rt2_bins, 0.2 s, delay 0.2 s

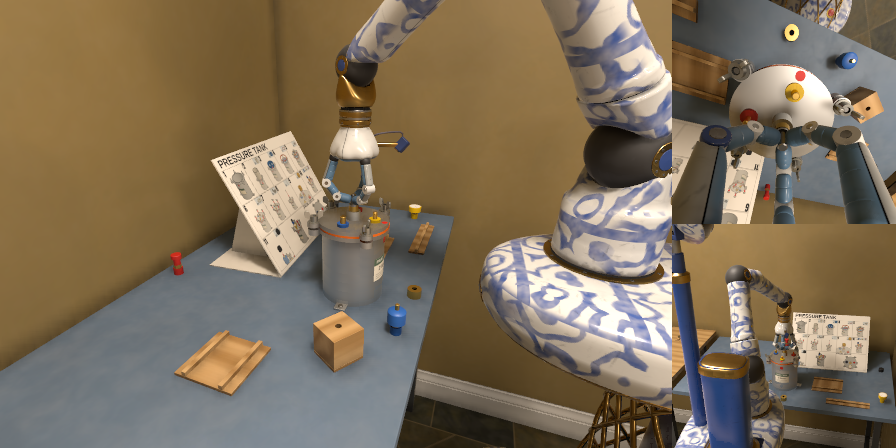R 481 -44 203, 0 2 -100, 20 98 2, 7, tips 0 -13 132, 9 5 133, -10 5 133. Base. Camera 276 649 453, 30 -87 -38, -94 -33 0

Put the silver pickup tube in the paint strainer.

0 103 123 130 128 128 154 215 128 122 128 134 132 128 122 131 128 128 128 128
